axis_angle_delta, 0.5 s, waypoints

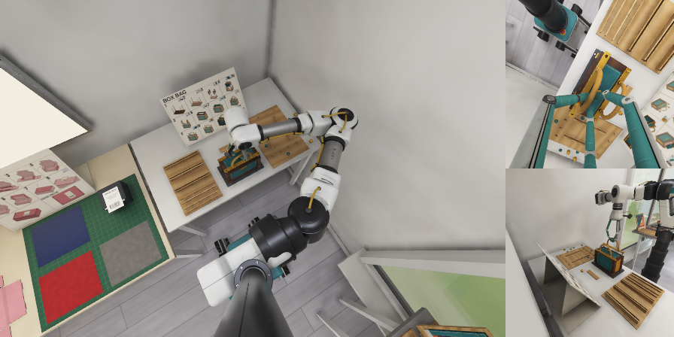R 417 -195 216, 0 0 -100, 100 0 0, 0, tips 0 -4 199, 4 4 199, -5 4 199. Base. Camera 28 -37 1135, 31 -18 -93, -50 -87 0

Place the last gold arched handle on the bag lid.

position: -0.2 -0.1 -0.5; rotation: 0.07 0.35 -0.93 0.5; gripper: 0.5; thumb: 0.0 1.2 -0.5; index: -1.3 -0.9 -0.6; middle: 1.3 -0.8 -0.6
base: 0.0 0.0 0.0
